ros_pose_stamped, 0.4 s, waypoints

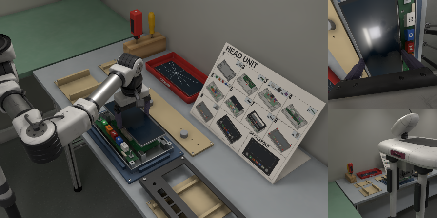R 581 -238 932, 0 1 -100, -100 0 0, 100. Base. Camera 99 -1079 1804, 45 61 -65, 81 -58 1
pose: {position: {x: 0.5805, y: -0.2381, z: 0.9319}, orientation: {x: -0.708, y: 0.706, z: 0.000, w: 0.004}}
gripper: {position: 0.0996}
base: {forward: 0.0000, left: 0.0000, turn_left: 0.000}

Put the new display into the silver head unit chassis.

pose: {position: {x: 0.5787, y: -0.2441, z: 0.9179}, orientation: {x: -0.704, y: 0.710, z: 0.001, w: 0.003}}
gripper: {position: 0.0897}
base: {forward: 0.0001, left: 0.0001, turn_left: 0.000}
